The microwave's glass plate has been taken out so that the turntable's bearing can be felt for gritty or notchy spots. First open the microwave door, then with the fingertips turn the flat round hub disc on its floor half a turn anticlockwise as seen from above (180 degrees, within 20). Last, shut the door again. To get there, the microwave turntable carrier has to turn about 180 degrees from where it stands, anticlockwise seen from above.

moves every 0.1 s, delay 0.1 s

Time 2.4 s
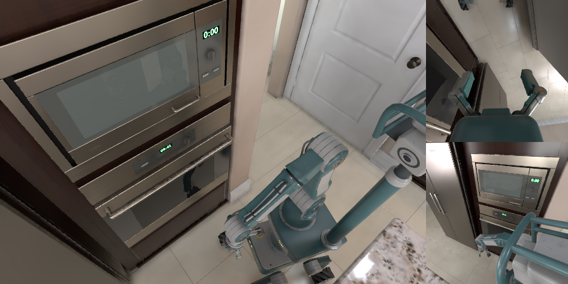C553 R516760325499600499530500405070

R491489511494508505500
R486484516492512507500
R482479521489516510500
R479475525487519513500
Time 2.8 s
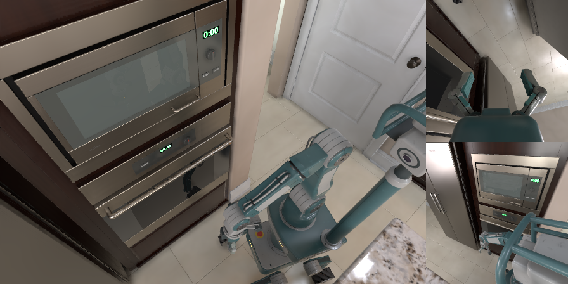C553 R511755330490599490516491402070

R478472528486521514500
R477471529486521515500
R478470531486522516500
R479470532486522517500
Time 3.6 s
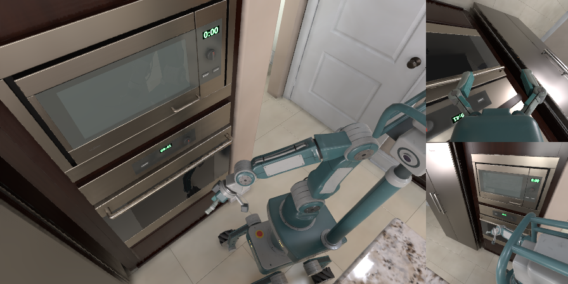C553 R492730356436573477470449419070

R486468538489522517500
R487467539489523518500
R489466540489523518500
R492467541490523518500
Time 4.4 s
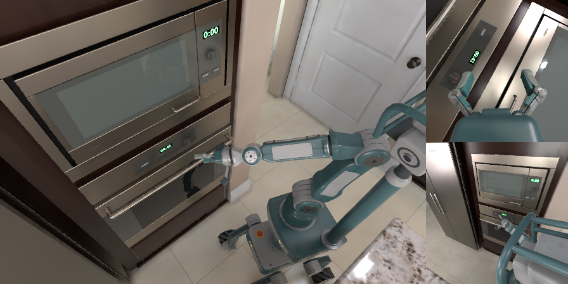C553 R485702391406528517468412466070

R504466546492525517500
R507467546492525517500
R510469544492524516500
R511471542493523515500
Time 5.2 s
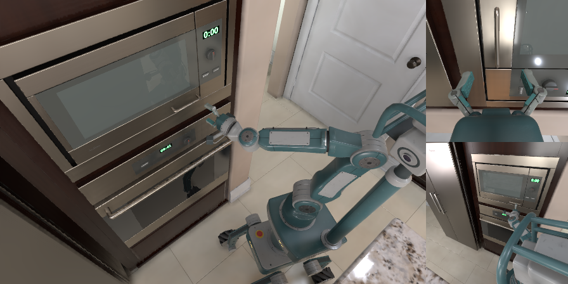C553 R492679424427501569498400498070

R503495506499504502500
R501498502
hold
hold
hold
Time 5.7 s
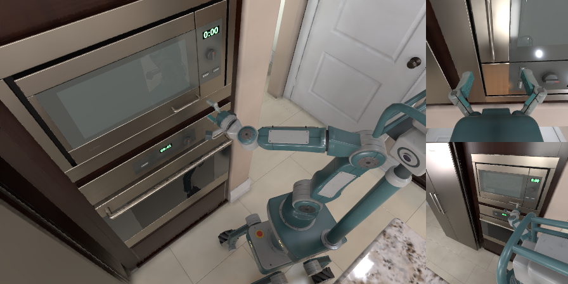C553 R493677426431500572500400500070

hold
R500498501
hold
R500498501
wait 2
R497500505500500500481
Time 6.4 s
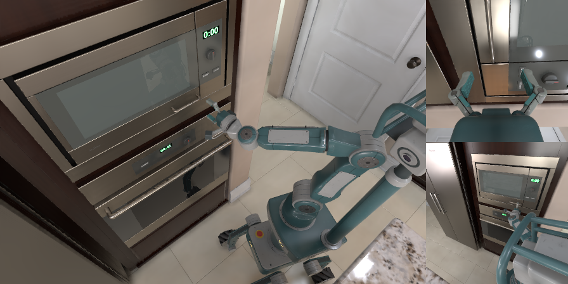C553 R493677427431500572500400500070

R494501509500500500466
R489502515
R486502519500501500500
R484504520
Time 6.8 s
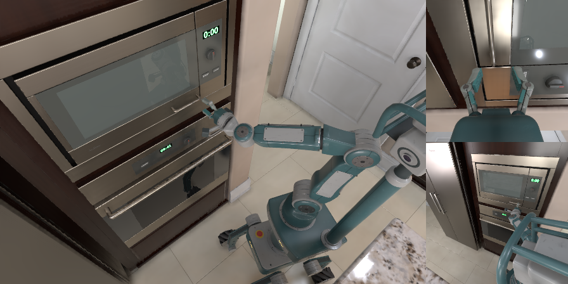C553 R490678431431500572500400500038

R485502519
R488501516
R491500512
R494499508
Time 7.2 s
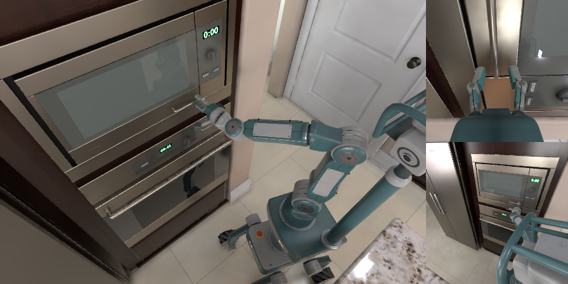C553 R483680439432500573500400500036

R496498505
hold
hold
R501498500500500500464
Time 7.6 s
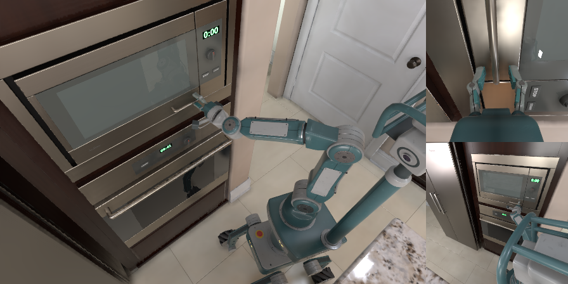C553 R482679440432500573500400500036

hold
hold
hold
hold
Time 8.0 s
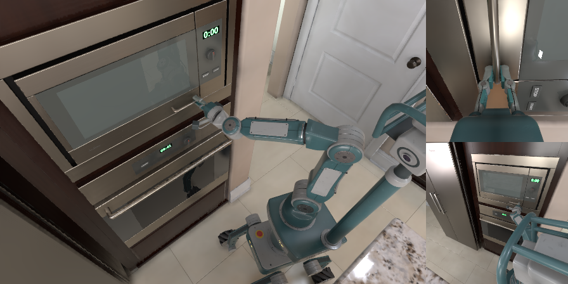C553 R482680440431500573500400500009

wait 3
R501497500
R502498498500501500500
R504498494
R508498489500502500500
R513498479500503500500
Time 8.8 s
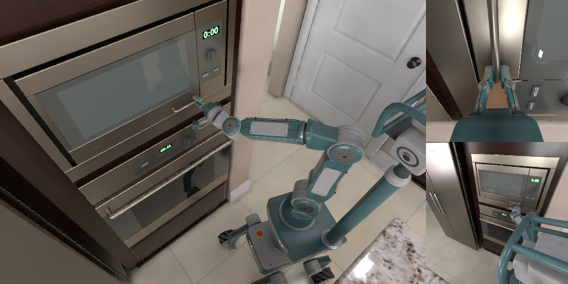C553 R482680440432500573500400500009

R519498468500504500500
R522497458500504500500
R520497456501504500500
R519497453501503500500
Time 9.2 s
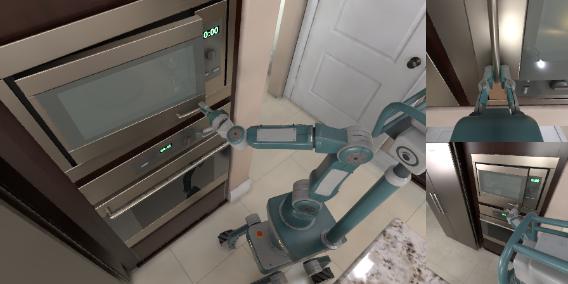C553 R489680429437501578500400501009

R517497451501503500500
R514497449501502500500
R512496448501501500500
R509496448
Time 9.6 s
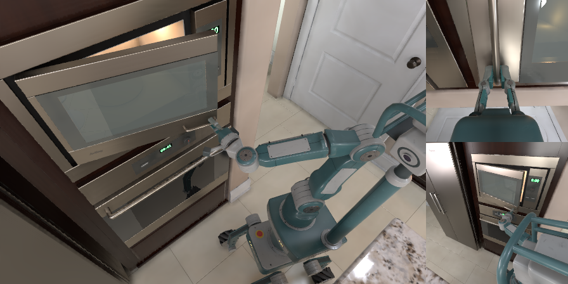C553 R497680408443500582500400501009

R506496448
R503496448
R500496448
R497496447
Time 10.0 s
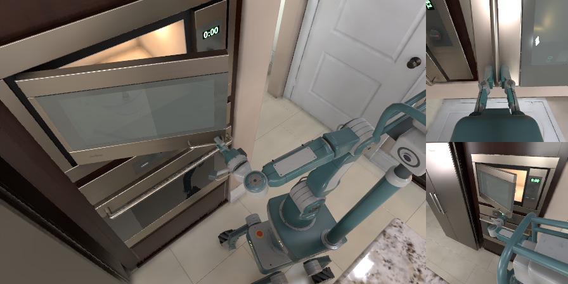C553 R502680386443501582500400501009

R494496448
R491496447501499501500
R488496448
R485495450
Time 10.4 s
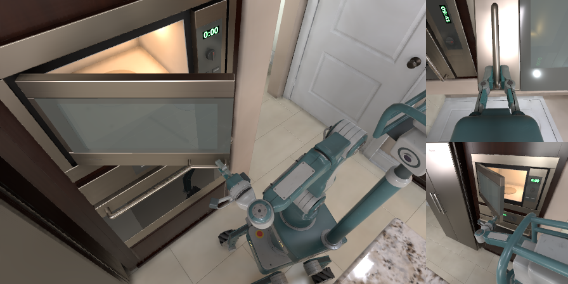C553 R502680363443501582499400500009

R483495452
R480495453
R478495454
R475495455
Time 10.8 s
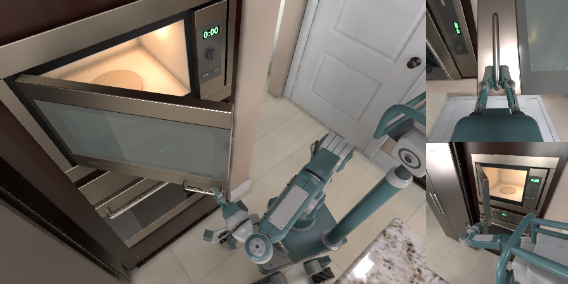C553 R498680340443501582499400500009

R473495456
R471495458
R469495460
R467495462
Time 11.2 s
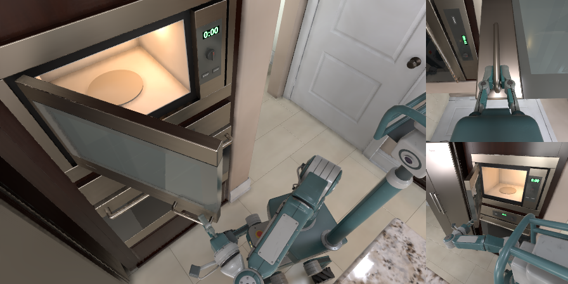C553 R489680319443501582499400500009

R467495465
R470495472
R475496480
R481496489
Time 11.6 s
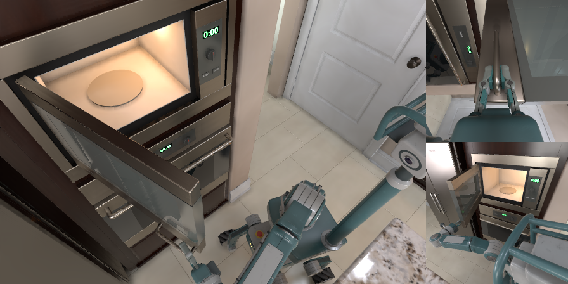C553 R477680301443501582499400500009

R486496495
hold
hold
R496496507
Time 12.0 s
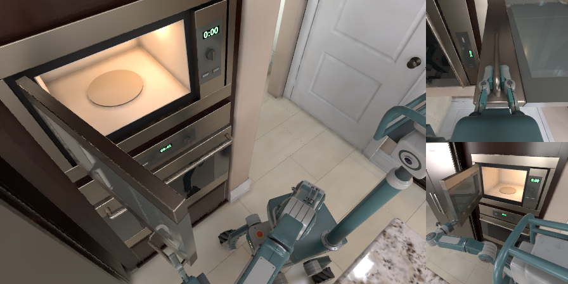C553 R472680295443500582500400500009

hold
R501498502500500500500
hold
hold
hold
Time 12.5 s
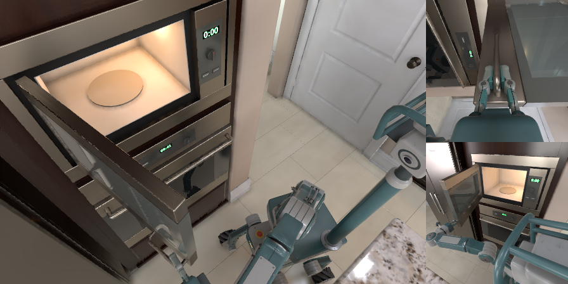C553 R473680296442500582499400500009

R501498501
hold
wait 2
R502498501500500500525
hold
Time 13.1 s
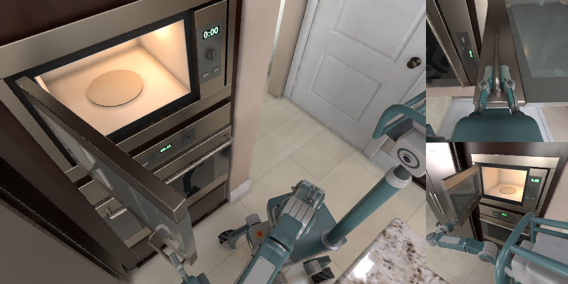C553 R473680296443500582499400500009

hold
hold
hold
hold
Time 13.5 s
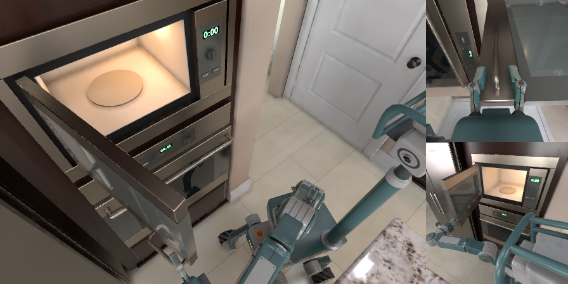C553 R473680295442500582499400500034

R500497501500499501500
R503496497500497501500
R510497491500495500500
R517497485499494500500
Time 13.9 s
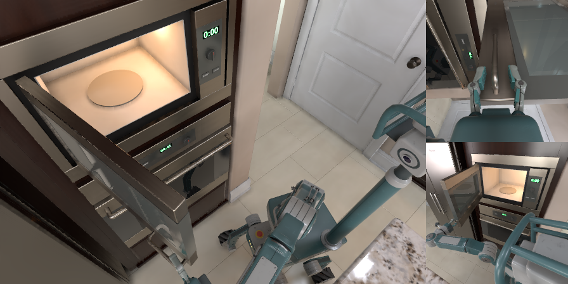C553 R474680294440500580500400500034

R522497481499493501500
R525495484497494502500
R528492491493495503500
R530488503488497505500
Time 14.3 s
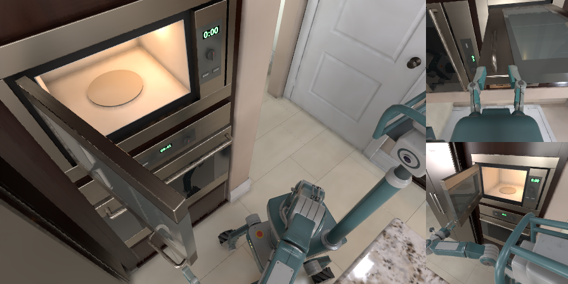C553 R483679286433501574502400503034

R530486516484500507500
R528483529480504508500
R526481540477506509500
R522481548476508510500
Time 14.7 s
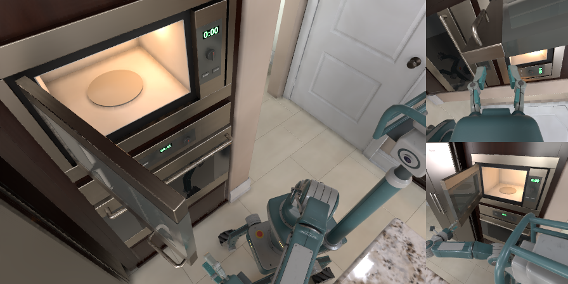C553 R495673294433513574513405528034

R517483553477510511500
R512485557478512511500
R509487559480513511500
R506488560483514510500
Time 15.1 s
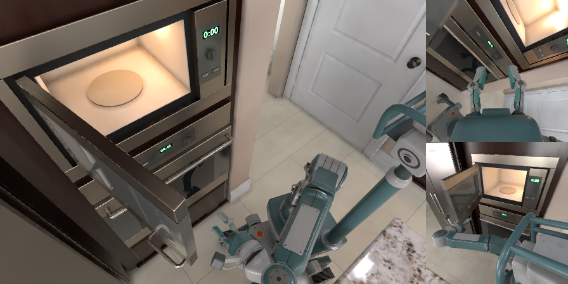C553 R502667317441527576534423554034

R504490561485515510500
R501492562487515510500
R500493562488515510466
R500494562490515511500
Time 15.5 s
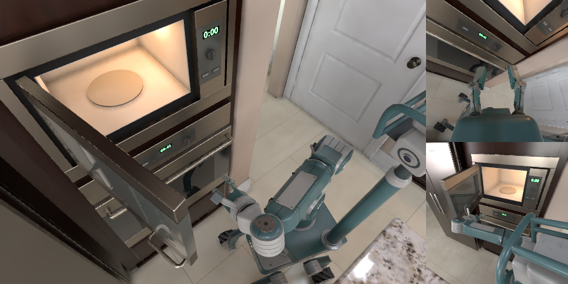C553 R503663343453536581557442559034

R499495562492515511500
R499495563494514511500
R500496563494514512500
R500496562495513512500
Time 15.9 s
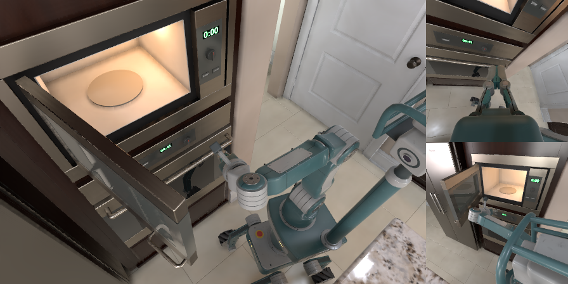C553 R503662369465539585577460550000

R500497563497513513500
R502497563499512513500
R503497563500511513500
R503497561500509513500
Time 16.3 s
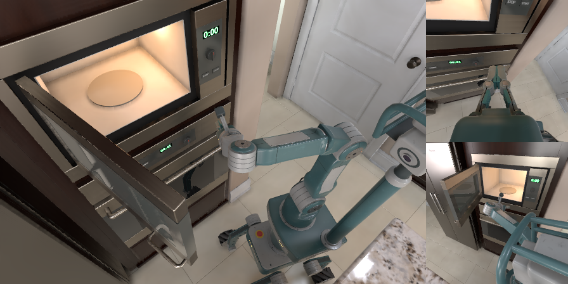C553 R504661396474537589591478535000

R503498560501508512500
R504498553502507511500
R503498543502505509500
R503498533502503507500
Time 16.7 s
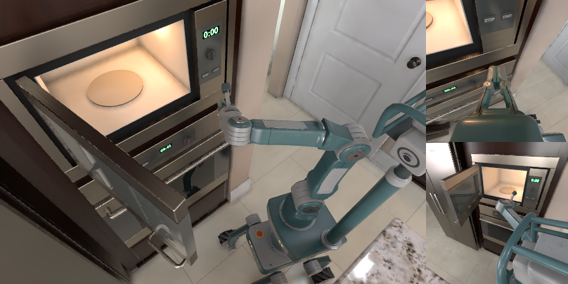C553 R505661419479532592597495524000

R502498522502502504500
R500498512501501502500
R499499505
R500499501
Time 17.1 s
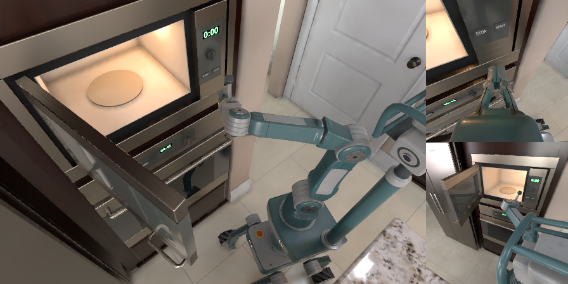C553 R506660427480530593598500521000

hold
hold
B503498502
B511494507
B523488513
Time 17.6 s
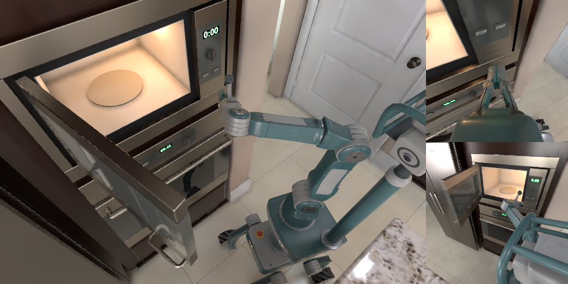C553 R506660427480529593598500521000

B535482520
B544477526
B550475530
B555473533
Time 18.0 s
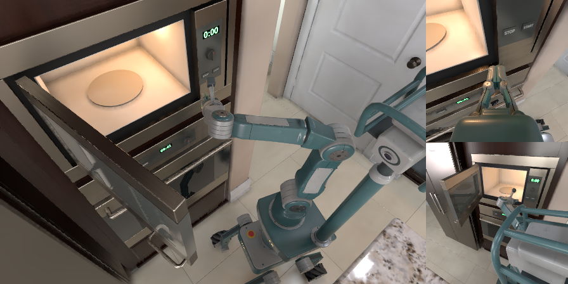C553 R488660424474529592596500527000

B558473535
B558473536
B555474534
B550475531
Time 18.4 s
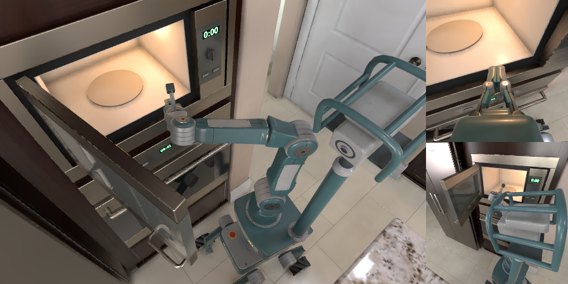C553 R456660416465529589593500537000

B544478526
B535483521
B524488515
B512494508
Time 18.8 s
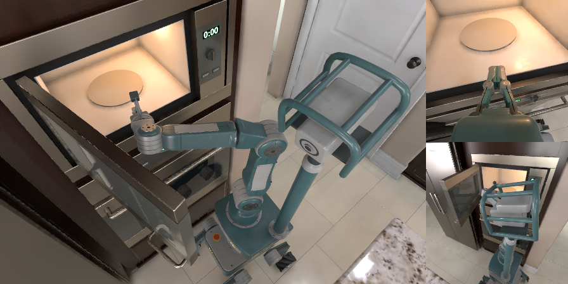C553 R432661408458530586590500544000

hold
hold
hold
hold
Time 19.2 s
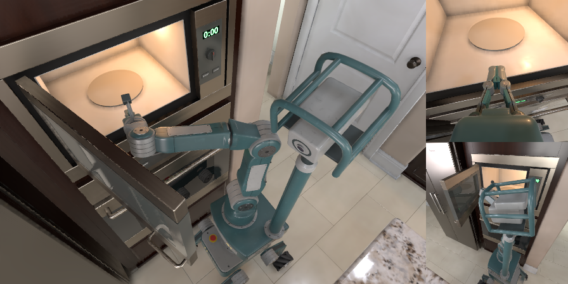C553 R429660405457529585589500545000

hold
hold
hold
hold
